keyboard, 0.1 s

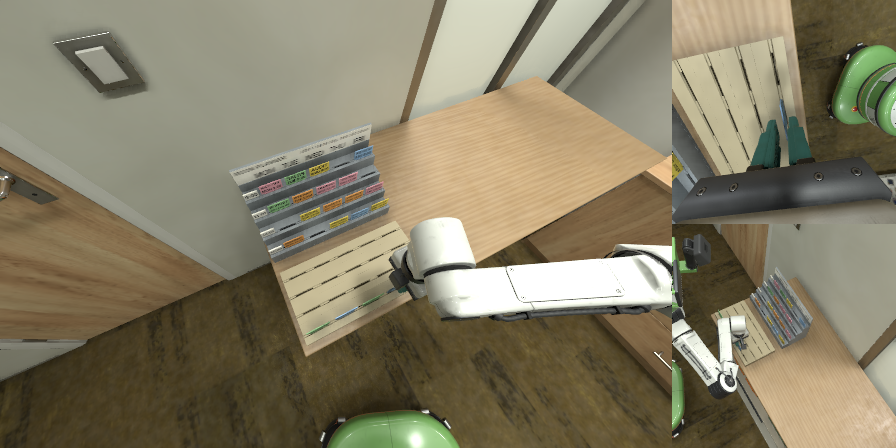R 154 532 126, 0 100 0, 44 0 -90, 16. Base. Head -4 62. Camera 595, 0 88 47, 100 0 0

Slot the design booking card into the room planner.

> f8
